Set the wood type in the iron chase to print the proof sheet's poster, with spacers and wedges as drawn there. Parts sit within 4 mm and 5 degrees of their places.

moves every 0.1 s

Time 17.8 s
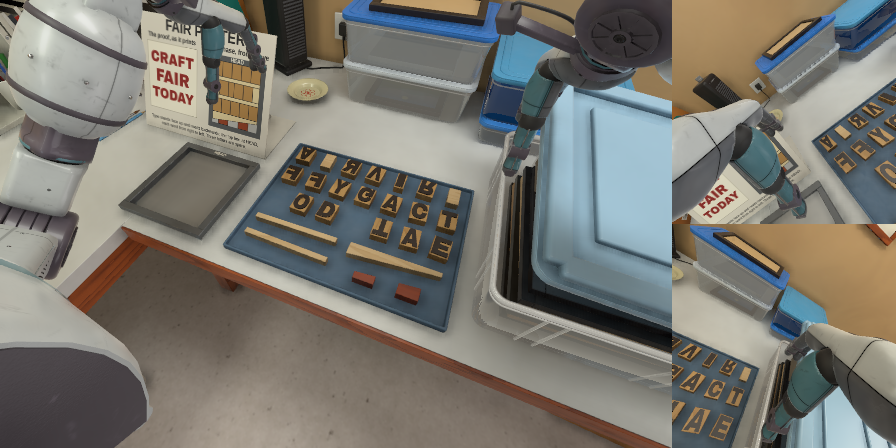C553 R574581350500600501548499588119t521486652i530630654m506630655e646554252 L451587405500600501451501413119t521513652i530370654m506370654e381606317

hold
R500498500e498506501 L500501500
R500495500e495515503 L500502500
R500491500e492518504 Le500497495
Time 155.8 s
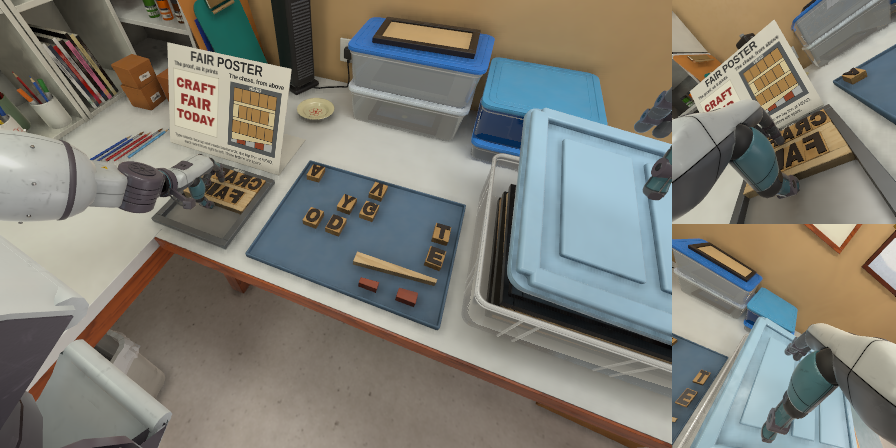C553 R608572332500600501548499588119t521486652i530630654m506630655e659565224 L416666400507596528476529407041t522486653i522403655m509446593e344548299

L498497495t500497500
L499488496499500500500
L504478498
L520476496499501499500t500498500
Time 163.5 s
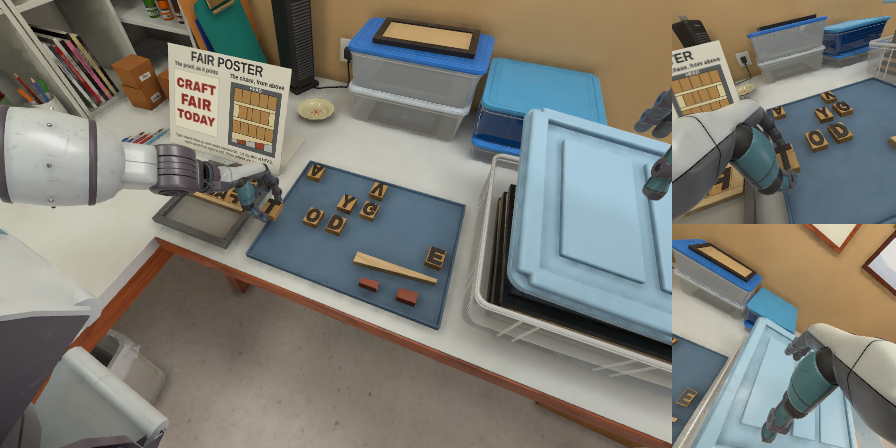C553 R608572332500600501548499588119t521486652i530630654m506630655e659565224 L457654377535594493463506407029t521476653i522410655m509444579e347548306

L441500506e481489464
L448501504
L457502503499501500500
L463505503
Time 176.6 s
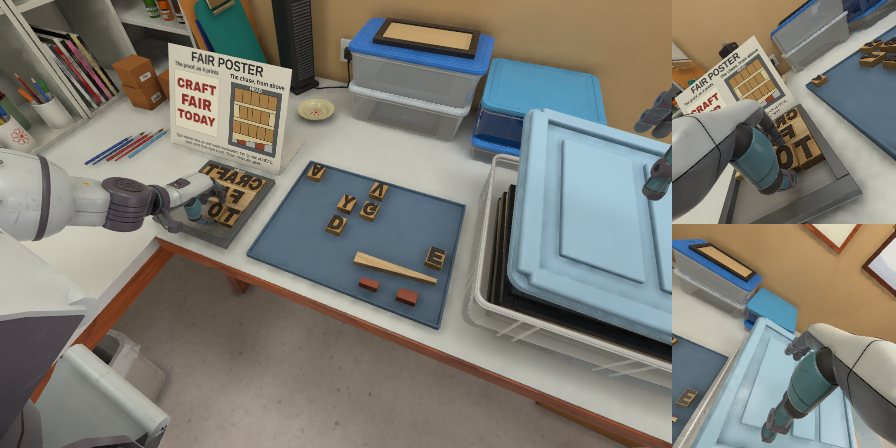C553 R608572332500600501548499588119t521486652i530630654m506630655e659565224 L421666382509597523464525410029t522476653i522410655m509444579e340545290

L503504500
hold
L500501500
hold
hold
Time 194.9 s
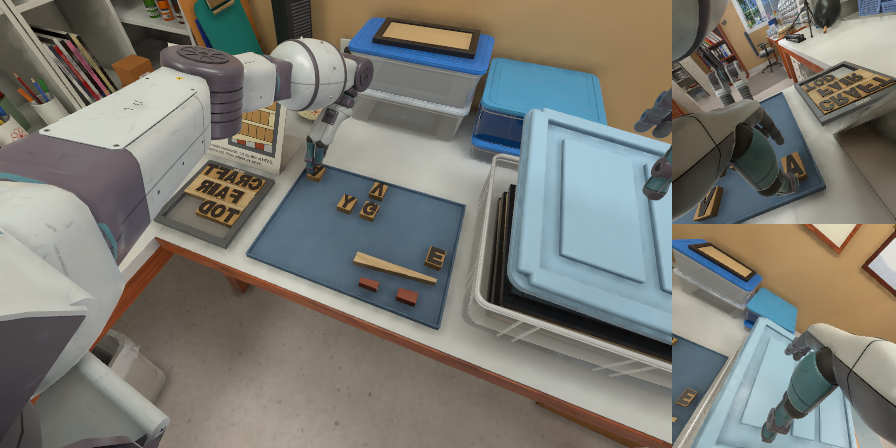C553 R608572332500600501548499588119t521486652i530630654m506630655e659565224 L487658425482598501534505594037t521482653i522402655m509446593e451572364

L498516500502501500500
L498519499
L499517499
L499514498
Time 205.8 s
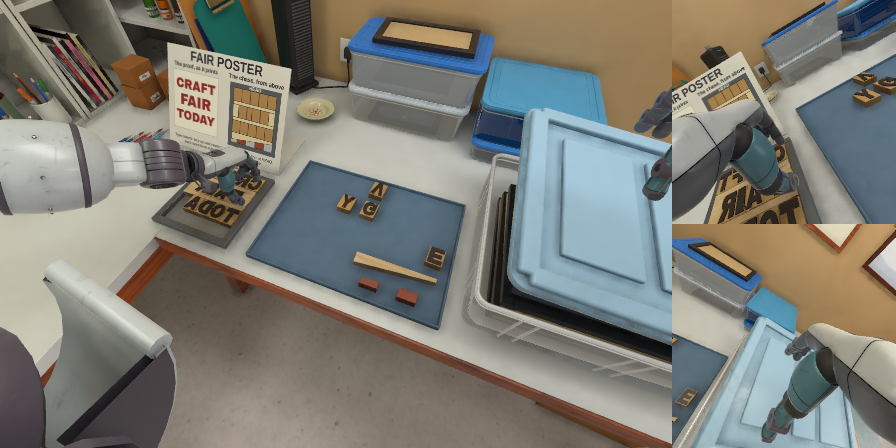C553 R608572332500600501548499588119t521486652i530630654m506630655e659565224 L446655393516598513462519410036t521481654i522403655m508446593e344557297

L559498500499501503500e536466568
L558500499498500503500e541474562
L557499500498500504500e543484556
L559500499498501504500e543493550
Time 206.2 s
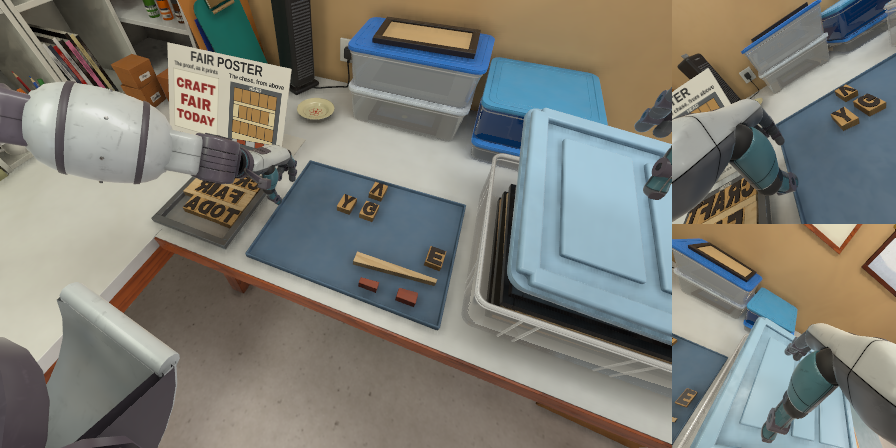C553 R608572332500600501548499588119t521486652i530630654m506630655e659565224 L471655393511599511460514409036t521481654i522403655m508446593e360546324

L560500500498501504500e543505544
L561499500498501504500e543513539
L561500499498501504500e547511538
L560500499498500503500e551505537
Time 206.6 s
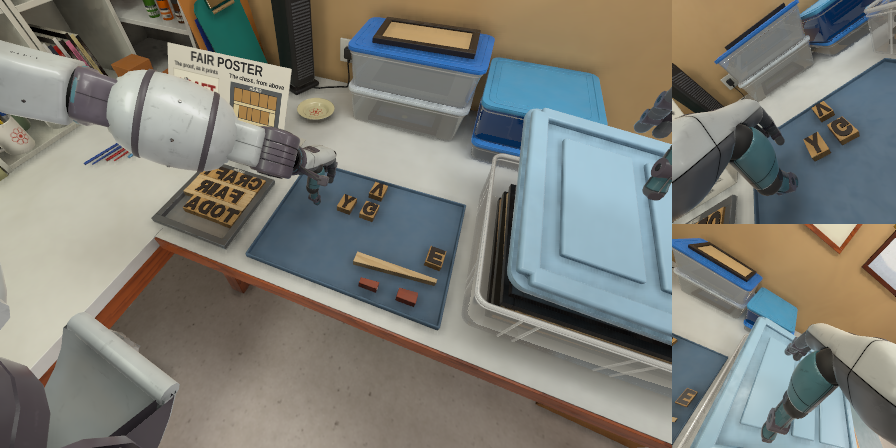C553 R608572332500600501548499588119t521486652i530630654m506630655e659565224 L497655393506600507458509410036t521481654i522403655m508446593e380549342

L550503500499500503500e548502531
L534509500e536503521
L517511500500501501500e521504511
L505506499
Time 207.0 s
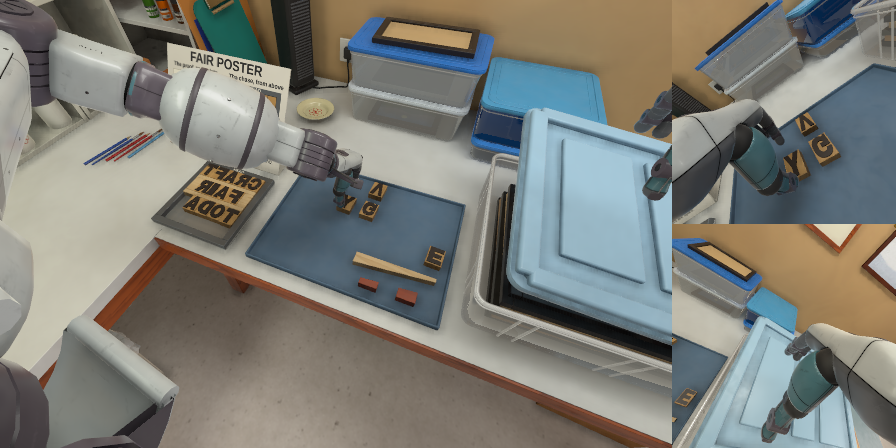C553 R608572332500600501548499588119t521486652i530630654m506630655e659565224 L509658393503600506457506410036t521481654i522403655m508446593e395550352

hold
hold
hold
L500507501
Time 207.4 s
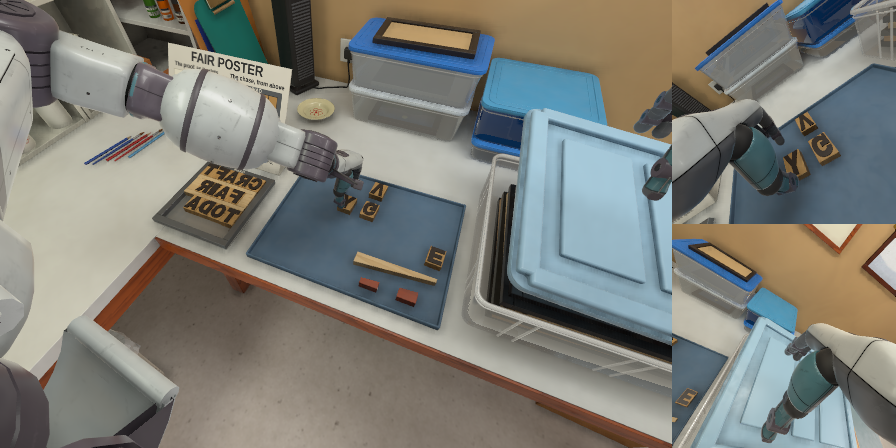C553 R608572332500600501548499588119t521486652i530630654m506630655e659565224 L509659393503600506457507410036t521481654i522403655m508446593e396551352

L500513501
L500516500
L500515500
L500514500
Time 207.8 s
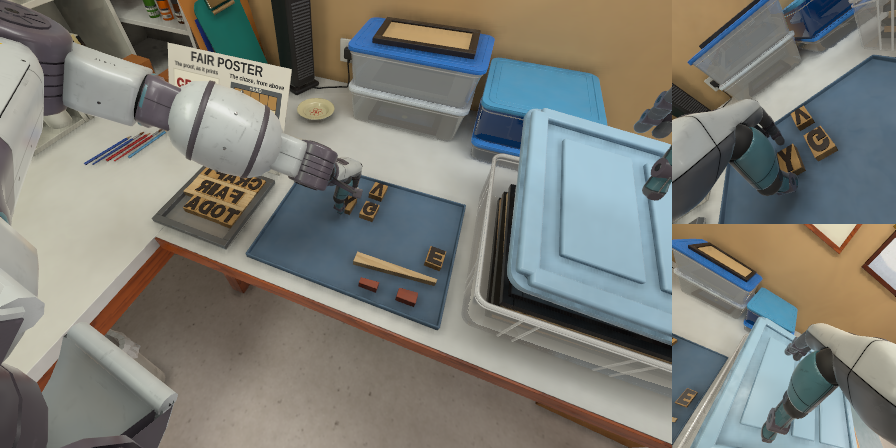C553 R608572332500600501548499588119t521486652i530630654m506630655e659565224 L509665393503600506457507410036t521481654i522403655m508446593e397554353

L500512500
hold
L500502500
hold
hold
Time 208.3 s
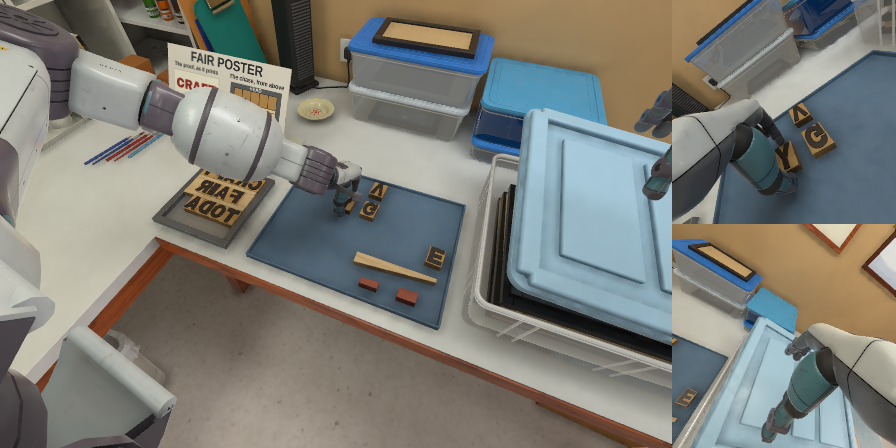C553 R608572332500600501548499588119t521486652i530630654m506630655e659565224 L509668394503600506457507410036t521481654i522403655m508446593e398556353

Lt500498500i500502500
Lt500495500i500505500
hold
Lt500495500i500505500
Lt500496500i500505500
Lt500499500i500502500
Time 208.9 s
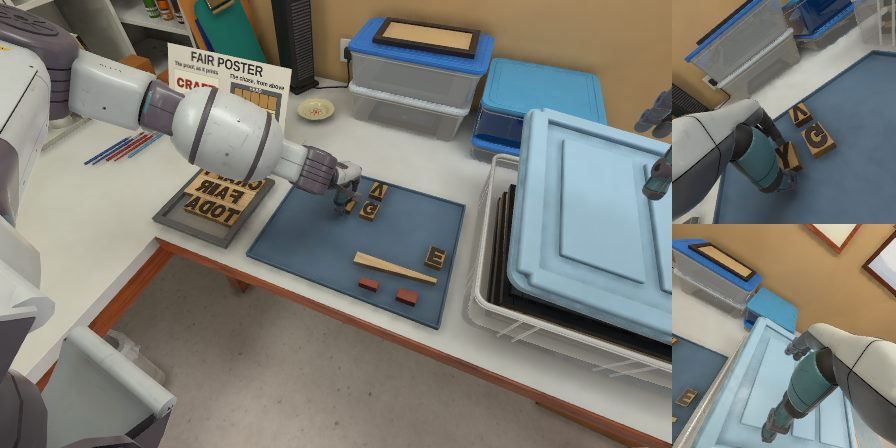C553 R608572332500600501548499588119t521486652i530630654m506630655e659565224 L509668394503600506457507410029t521476654i522408655m508446593e398556353

Lt501494499i501506499m500500498
Lt501490498i501510498m500501496
L500498500t501488498i501511498
L500488500t500487498i501512498m500500496e498491500
L498477500m500500496e493486498
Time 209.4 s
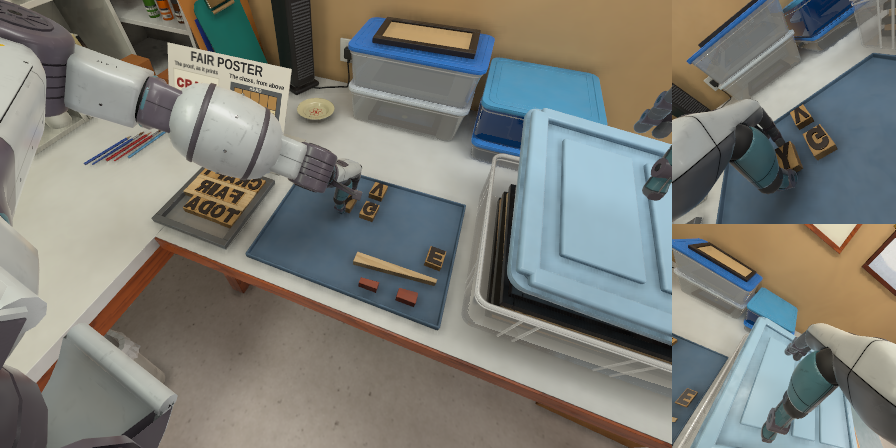C553 R608572332500600501548499588119t521486652i530630654m506630655e659565224 L509664393503600506457507410027t521475653i522409654m508446588e397554353

L486472500m500500496e480484491
L470474501500499500500t501488498m500500496
L454483502
L442494501499499500500m501500496
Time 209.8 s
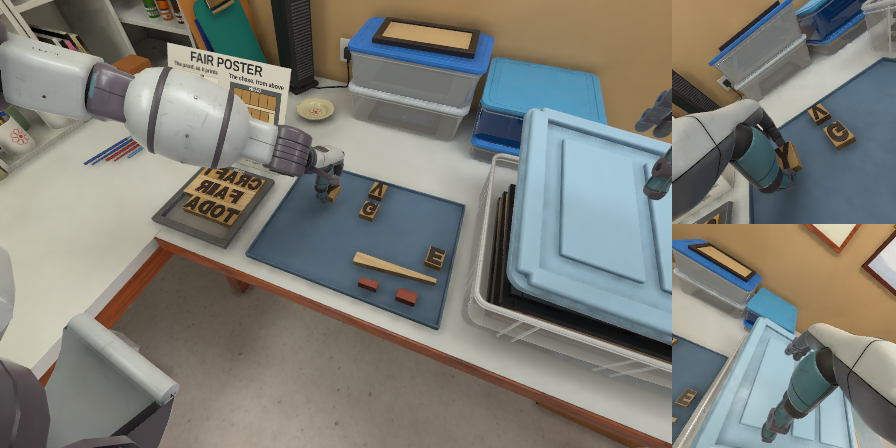C553 R608572332500600501548499588119t521486652i530630654m506630655e659565224 L494655394503600507458507409027t521475653i522409654m508446584e384549346

L437499501e452497463
L438499502500499500500m500499497
L439499502
L438499501500499501500
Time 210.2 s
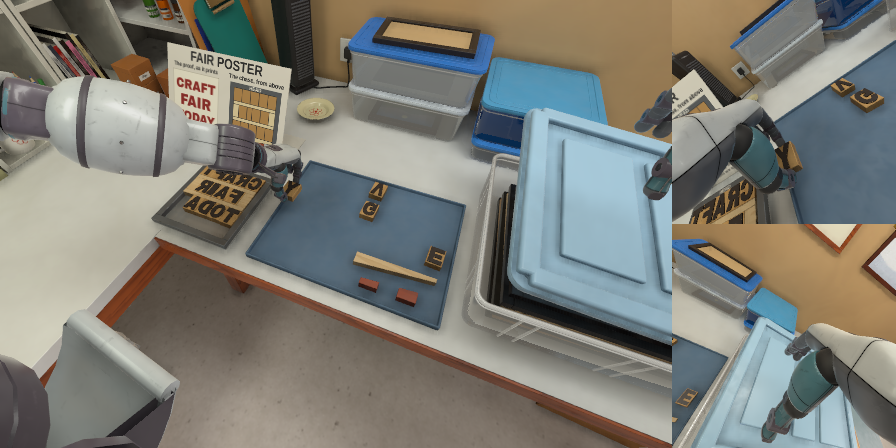C553 R608572332500600501548499588119t521486652i530630654m506630655e659565224 L468655394503600507459507409027t521475653i522409654m509445580e364549328

L438499501m500499498
L437499501500499500500
L437499502
L438499502499498500500
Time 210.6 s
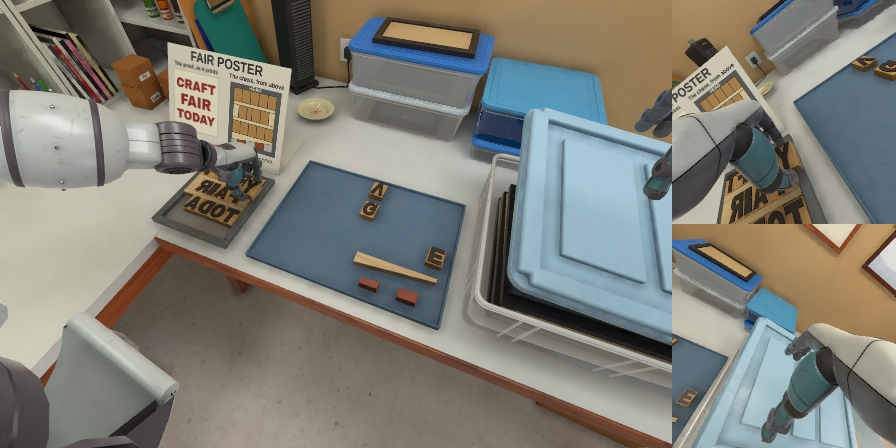C553 R608572332500600501548499588119t521486652i530630654m506630655e659565224 L441654394503600507461507408028t521475653i522409654m509445579e349549307

L439500502
L438500501500499501500
L438499501
L438499501500499500500e486493466
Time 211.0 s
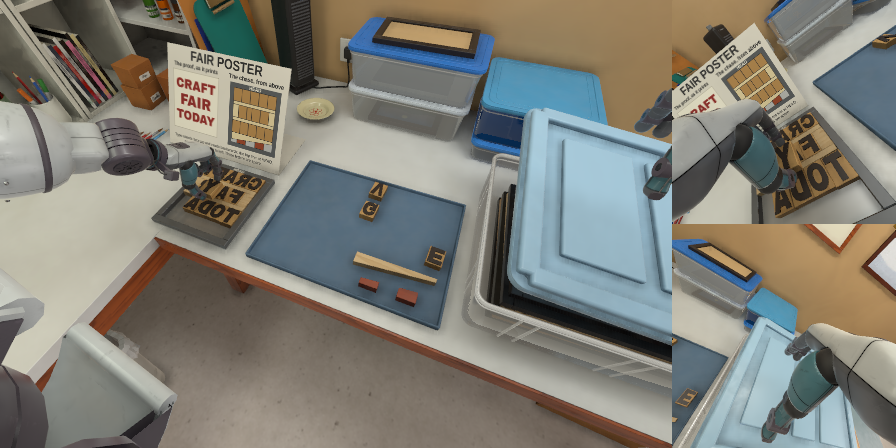C553 R608572332500600501548499588119t521486652i530630654m506630655e659565224 L417654394502600507462507408028t521475653i522409654m509445579e340547290

L440501502e490493473
L444503502500499500500
L459510501
L477515501500499501500
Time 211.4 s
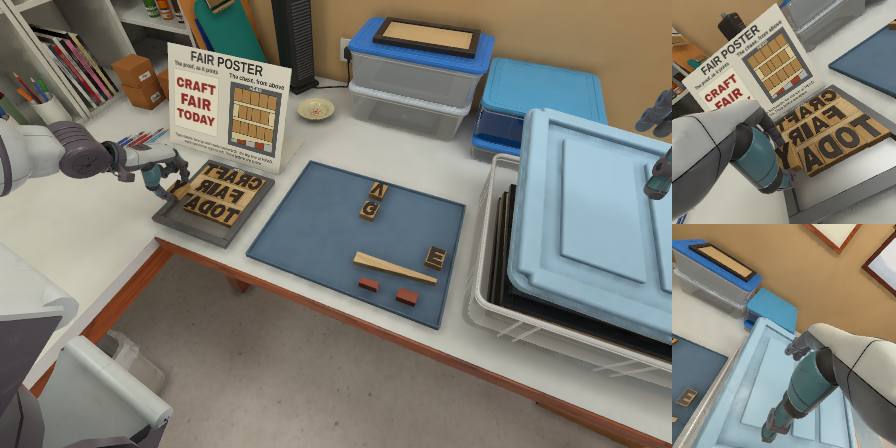C553 R608572332500600501548499588119t521486652i530630654m506630655e659565224 L393657394502600507463507407028t521475653i522409654m509445578e337543282

L491512501
hold
hold
L500500499
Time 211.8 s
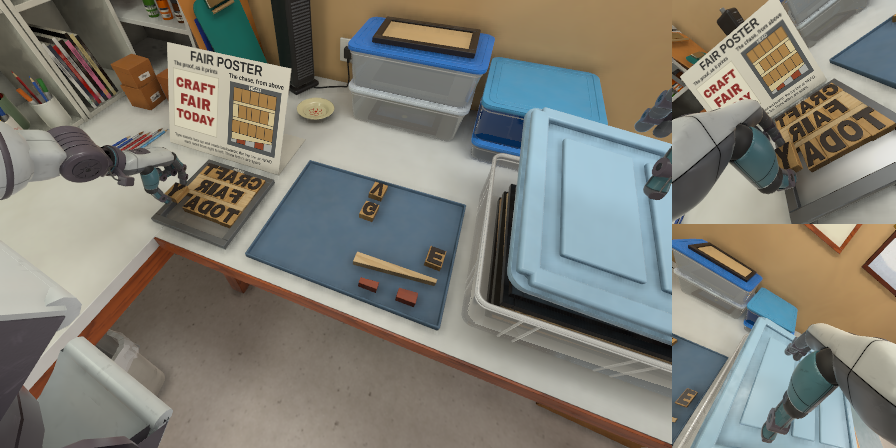C553 R608572332500600501548499588119t521486652i530630654m506630655e659565224 L392659394501600507463507407028t521475653i522409654m509445578e337543283

hold
hold
L500505500
L501510499499500499500
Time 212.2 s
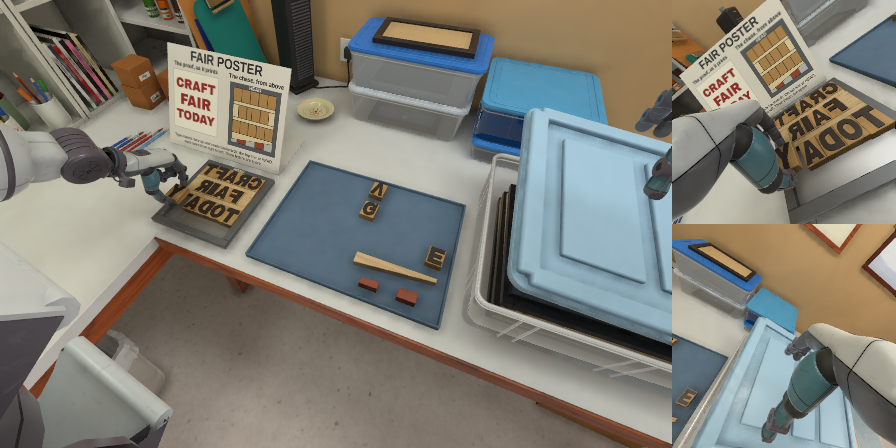C553 R608572332500600501548499588119t521486652i530630654m506630655e659565224 L392660394501600506463506407028t521475653i522409654m509445578e337544283

L501510499
L501507500
L503504499
L504502498
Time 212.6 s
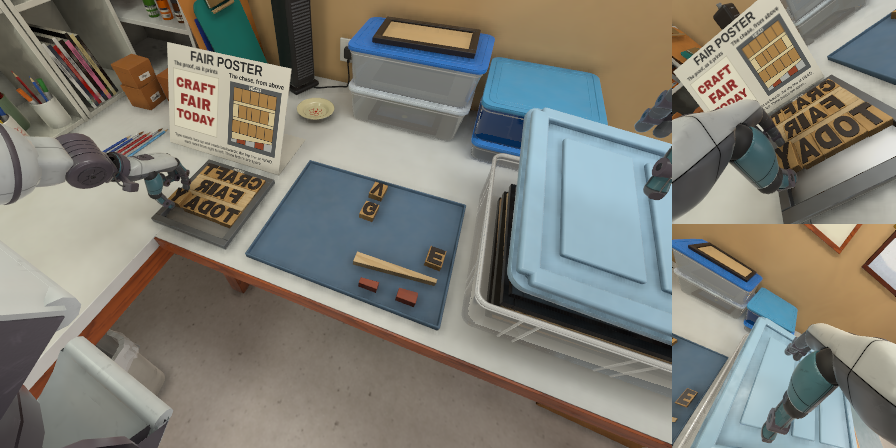C553 R608572331500600501548499588119t521486652i530630654m506630655e659565224 L393663394502600506463506407028t521475653i522409654m509445578e338544285

L503502499
L501503500501500500500
L499504499505500498500
L497504498510500496500
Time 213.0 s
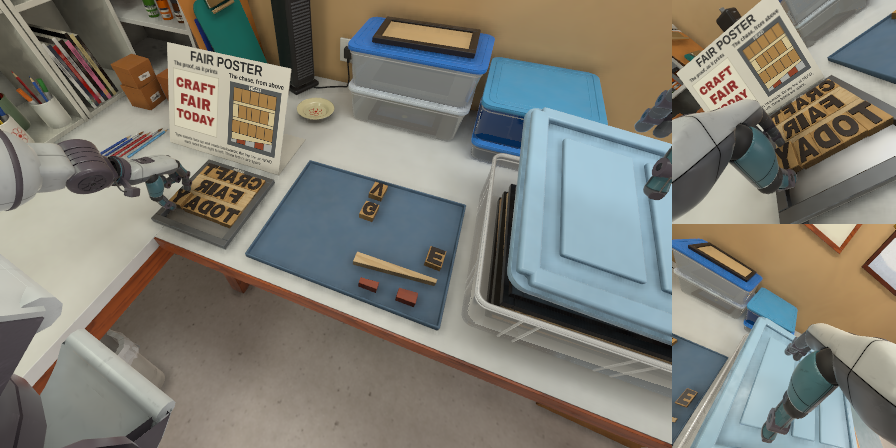C553 R608572331500600501548499588119t521486652i530630654m506630655e659565224 L393664393503600509464509407028t521475653i522409654m509445578e338546284

L498504497511500495500
L498505496511500495500e493531470
L499505497508500496500e495528474
L500503499504500498500e498517486
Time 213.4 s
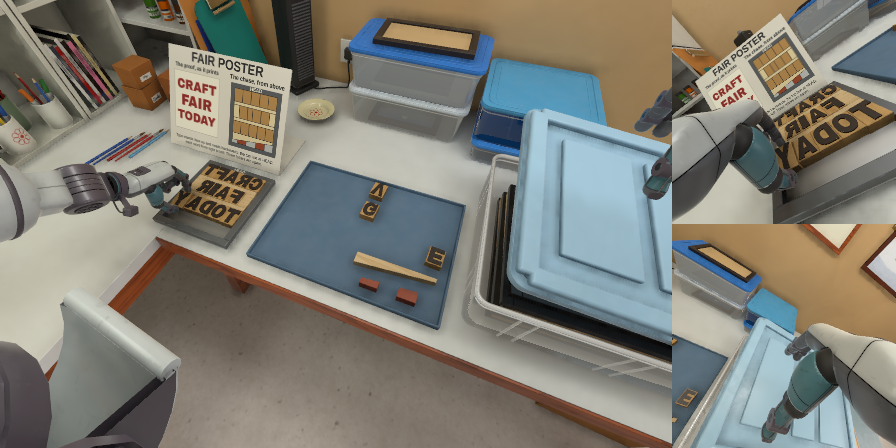C553 R608572332500600501548499588119t521486652i530630654m506630655e659564224 L393667393509597523465525410028t521475653i522409654m509445578e336558273

hold
hold
hold
hold
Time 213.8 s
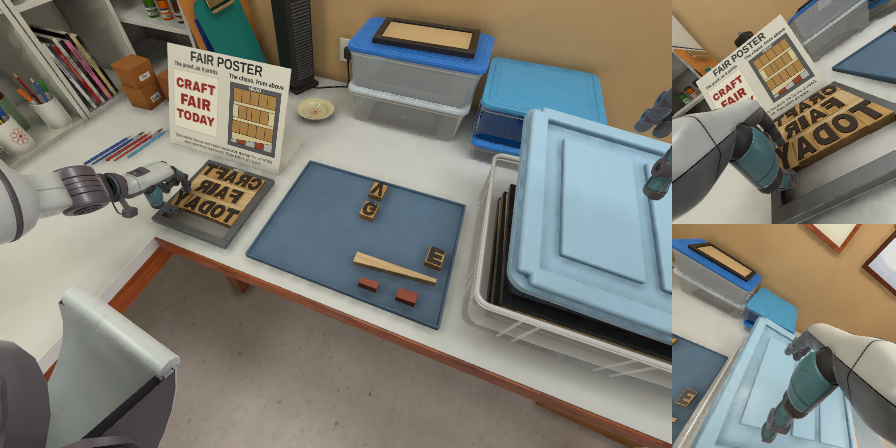C553 R608572332500600501548499588119t521486652i530630654m506630655e659565224 L393667393509597524465526410028t521475653i522409654m509445578e335559272

hold
L499499499
hold
hold
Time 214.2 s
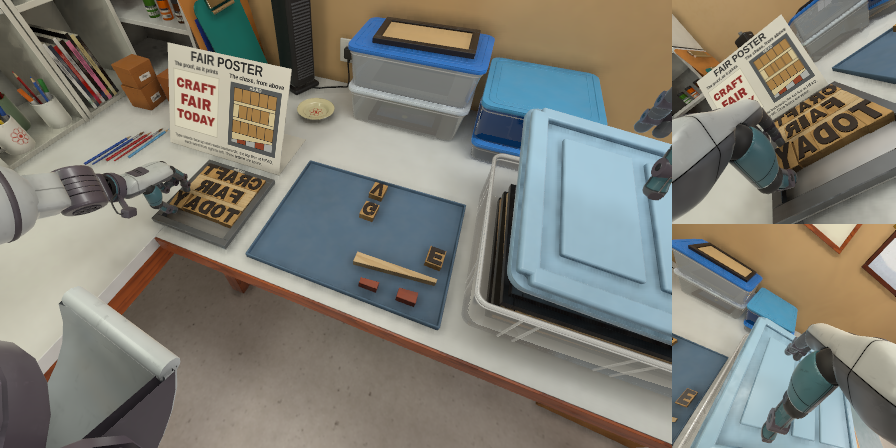C553 R608572332500600501548499588119t521486652i530630654m506630655e659565224 L393666393509597524465526410028t521475653i522409654m509445578e335559271

hold
Lt501493499i501507499
Lt500499500i500501500
Lt500501500i500499500
hold
Lt500501500i500499500
Lt500501500i500499500
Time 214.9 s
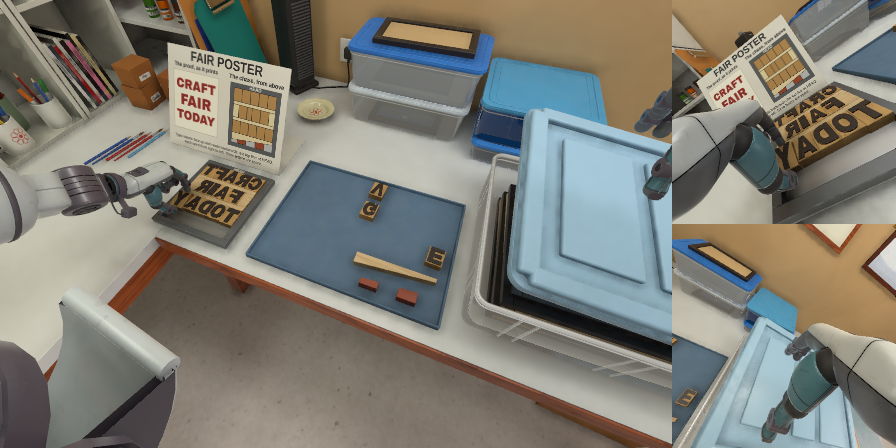C553 R608572332500600501548499588119t521486652i530630654m506630655e659565224 L393666393509597524465526410031t521477653i522407655m509445578e335559271

Lt500505500i500496500
Lt500505500i500495500m500501506
Li500497500m500502509
Lt501501500m500502509
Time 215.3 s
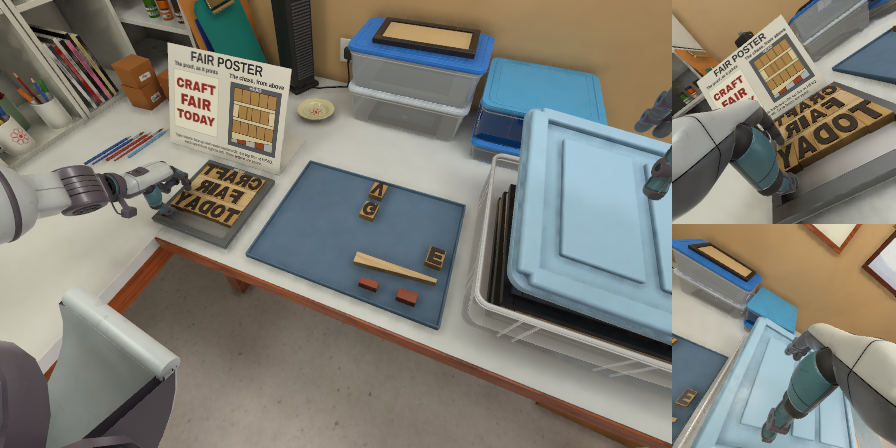C553 R608572332500600501548499588119t521486652i530630654m506630655e659565224 L393666393509597524465526410036t521481653i522403655m509446581e335559271

L501499502501500500500m500500508
L502496505503500499500m500499506
L502494506503500499500
hold
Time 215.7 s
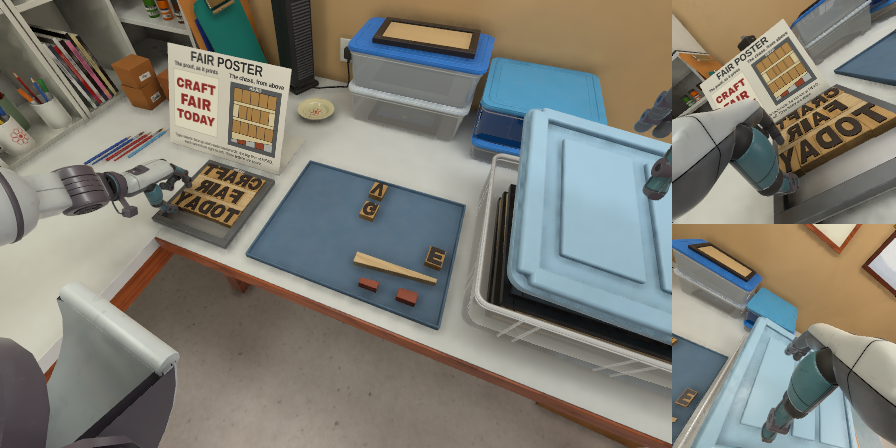C553 R608572332500600501548499588119t521486652i530630654m506630655e659565224 L393665395510596527465529411037t522482653i522403655m509446592e335561270

L501493501
L502483500
L512477497
L530480492499500500500
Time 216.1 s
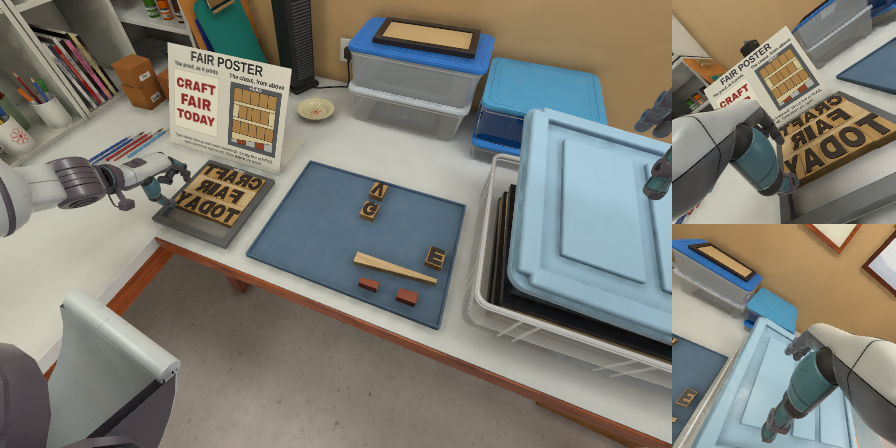C553 R608572332500600501548499588119t521486652i530630654m506630655e659565224 L395659394510596527465529411037t522482653i522403655m509446592e335557269

L546487488499499500500
L554493487498498501500
L557498485498498501500
L558499485498499501500e507506525
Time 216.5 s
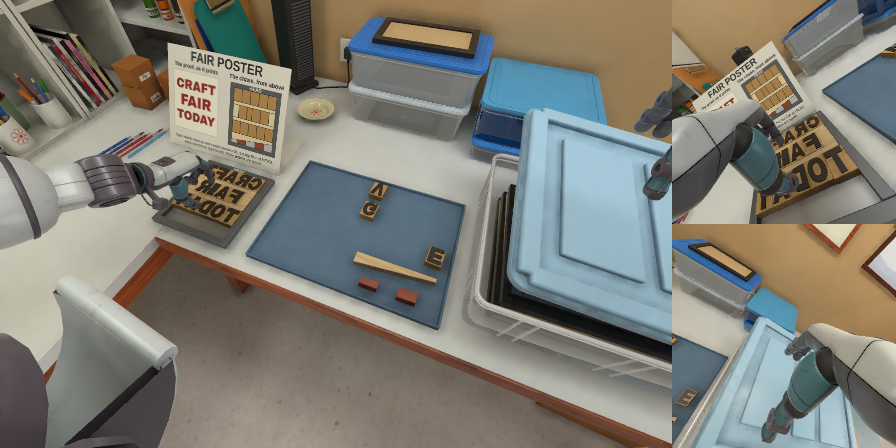C553 R608572332500600501548499588119t521486652i530630654m506630655e659565224 L417655389509596525467526409037t522482653i522403655m509446593e336565271

L558499484498499500500e509488540
L558499483498499500500e513473554
L558499483499498501500e520469564
L557501483498498501500e527471569
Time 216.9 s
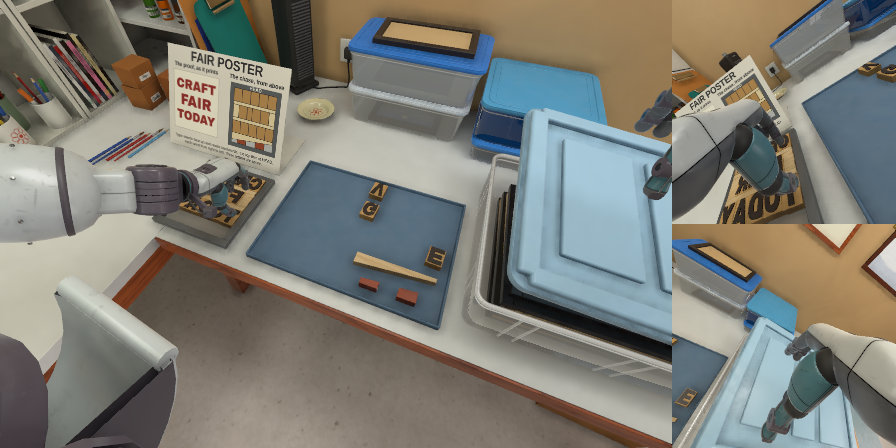C553 R608572332500600501548499588119t521486652i530630654m506630655e659565224 L439655383508597523468524408037t522482653i522403655m509446593e342556292

L557500483e532478565
L557501481498499500500e537487562
L557500480498499501500e542491561
L557500479497499501500e548494560
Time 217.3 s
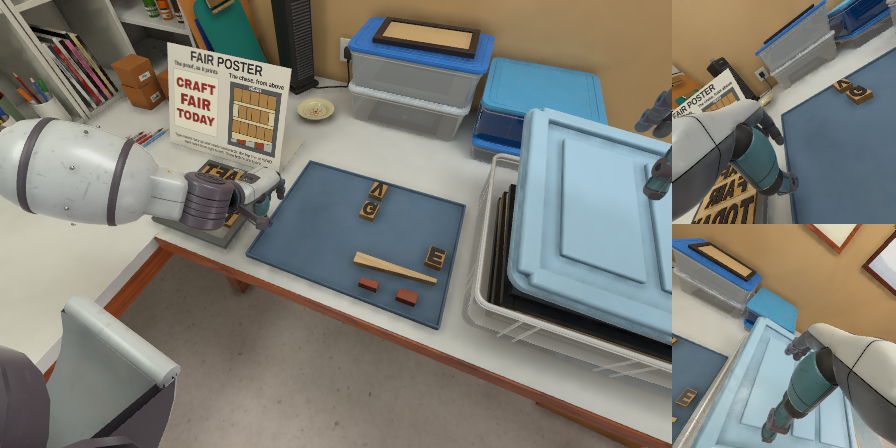C553 R608572332500600501548499588119t521486652i530630654m506630655e659565224 L466655374507598521471522407037t522482653i522403655m509446593e357549319

L557499478497498501500e554496558
L556499478498498501500e559499555
L557499477498499501500e563501551
L556500476498499501500e566504546
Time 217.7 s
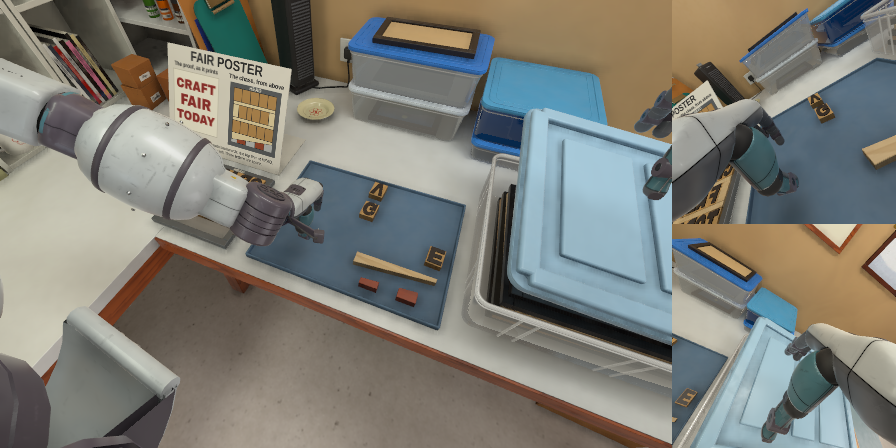C553 R608572332500600501548499588119t521486652i530630654m506630655e659565224 L491654365506598518473518406037t522482653i522403655m509446593e381548343

L555499476498498501500e562515537
L555499475498498501500e556528527
L555500473498499501500e557531523
L555499473498499500500e564522521
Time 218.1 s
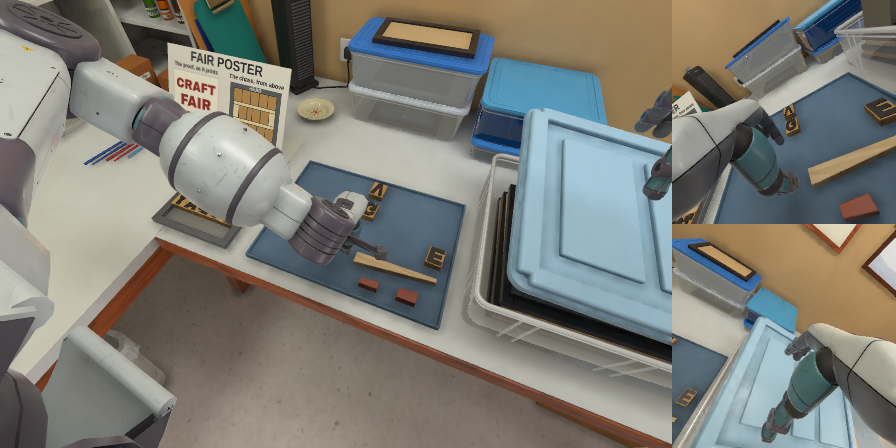C553 R608572332500600501548499588119t521486652i530630654m506630655e659565224 L515654355504599515475515404037t522482653i522403655m509446593e406558357

L555500473498499500500e568517519
L556498473499499500500e570515515
L554500472498498501500e570516510
L552500473e567515505
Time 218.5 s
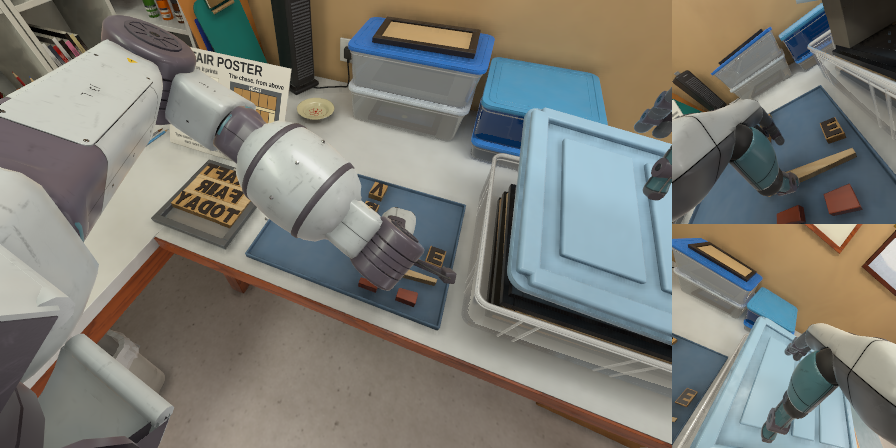C553 R608572332500600501548499588119t521486652i530630654m506630655e659565224 L535654344504599512477513404037t522482653i522403655m509446593e436565364

L546503476499499500500e558514500
L532510482499499500500e541515498
L518512490e523511497
Le508507498
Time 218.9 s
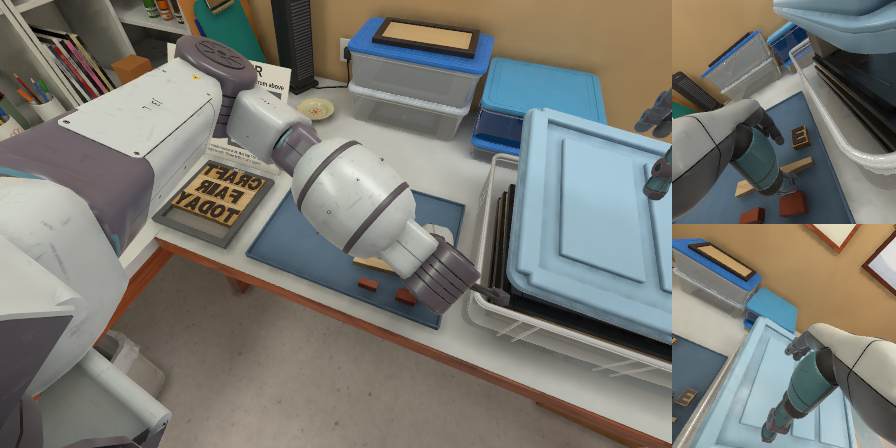C553 R608572332500600501548499588119t521486652i530630654m506630655e659565224 L552657336502599511479511403037t522482653i522403655m509446593e455571364

L501501500
hold
hold
hold
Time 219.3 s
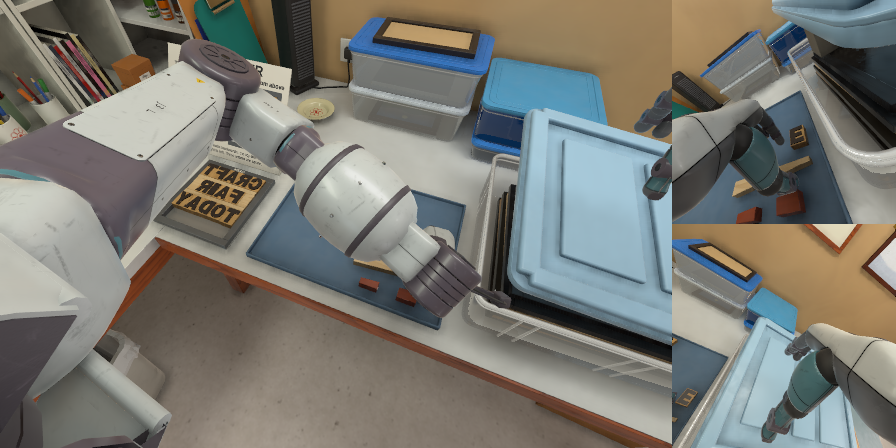C553 R608572332500600501548499588119t521486652i530630654m506630655e659565224 L553658335503599511479511403037t522482653i522403655m509446593e455572363

hold
L501500501
hold
hold
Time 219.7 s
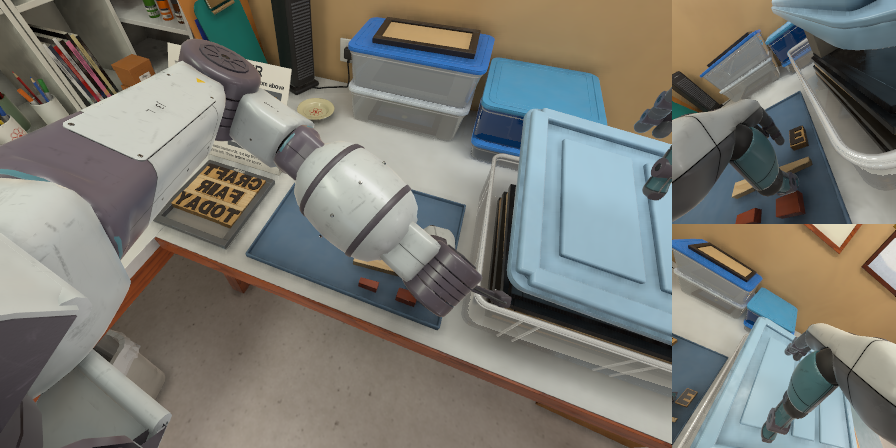C553 R608572332500600501548499588119t521486652i530630654m506630655e659565224 L554658336503599511479511403037t522482653i522403655m509446593e455572363

hold
L501503500t500497500i500503500
L501506500t499494500i500506500
L501508500t500490500i501509500
L501508501499500500500t500489500i501510500
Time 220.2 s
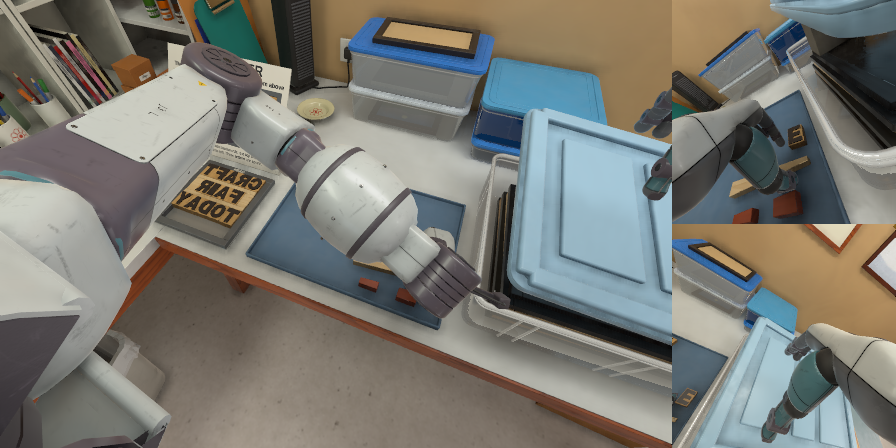C553 R608572332500600501548499588119t521486652i530630654m506630655e659565224 L554660336503599511479511403029t521476654i522408655m509446593e456573363

L500507501t500489500i501511500
L500507500t500499500i500502500
L500507500t500495499i501505499m500500498e503501500
L500507500t500499500i500501500m500500501
